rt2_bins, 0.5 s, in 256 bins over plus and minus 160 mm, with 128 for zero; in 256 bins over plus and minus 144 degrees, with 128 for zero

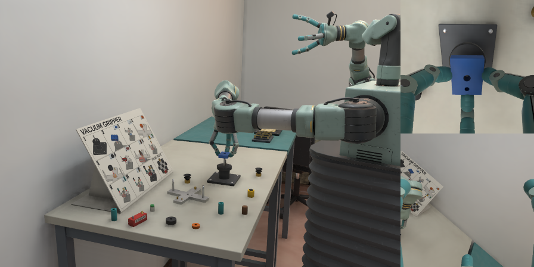R 424 -219 561, 82 57 -7, 58 -81 12, 142, tips 0 -82 147, 71 41 147, -71 41 147. L 568 57 111, -1 1 -100, 65 76 0, 35, tips 0 28 146, 25 -14 146, -17 -10 145. Base. Camera -241 1242 538, 60 -76 -24, -78 -62 1

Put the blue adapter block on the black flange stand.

0 128 128 128 128 128 128 0 128 128 128 128 128 128 128 128 128 128 129 110 128 128 128 219 128 128 128 128 128 128 128 128 128 128 128 128
